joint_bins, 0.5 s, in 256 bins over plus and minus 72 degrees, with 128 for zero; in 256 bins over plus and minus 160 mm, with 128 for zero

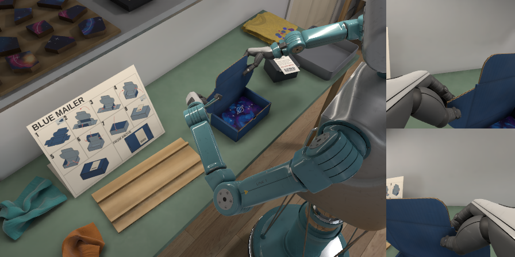R joints 59 60 -75 107 54 -19 81, 527 -158 947, 7 79 -61, 100 -9 0, 0, tips 15 40 124, 21 53 125, 4 53 125. L joints 38 25 -33 93 58 -54 36, 547 57 925, -11 -71 -69, -99 15 1, 0, tips 16 -39 124, 22 -51 125, 5 -51 125. Torso joints 322. Base. Camera 36 785 1856, 39 -50 -77, -78 -63 1

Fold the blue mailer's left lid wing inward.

128 128 128 128 128 128 128 0 130 135 123 128 123 125 128 125 126 102 112 133 163 44 111 197 0 128 128 128 128 128 128 128 128 128 128 128 128 128
